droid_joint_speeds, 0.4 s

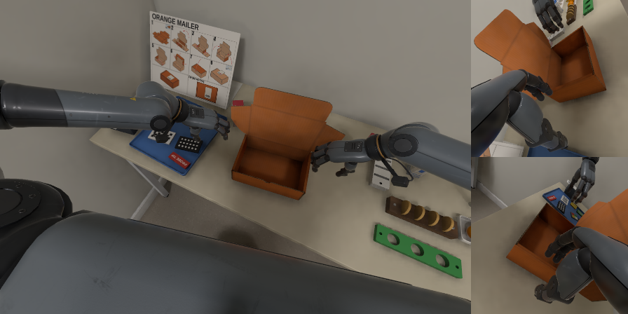R joints 33 86 -54 126 102 -43 -46, 432 -208 134, 0 0 -100, 16 99 0, 52, tips 16 13 124, 27 81 125, 6 82 125, -16 81 121. L joints 53 87 -80 129 83 -21 -23, 472 174 143, 15 -5 -99, -33 94 -10, 76, tips 17 -2 124, 28 -94 125, 6 -95 125, -13 -40 66. Torso joints 734. Base. Camera 115 14 672, 49 10 -87, 21 -98 0

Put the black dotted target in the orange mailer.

[0.00, 0.00, 0.00, 0.00, 0.00, 0.00, 0.00, 0.46, 0.000, 0.000, 0.000, 0.000, 0.000, 0.000, 0.000, 0.000, 0.000, 0.000, 0.000, 0.000, -0.56, 0.04, 0.28, -0.04, -1.30, 0.07, 1.50, 0.18, 0.000, 0.022, -0.002, 0.000, -0.006, -0.003, 0.000, -0.005, 0.000, 0.000, 0.000, 0.006, 0.000, 0.000, 0.000, 0.000]
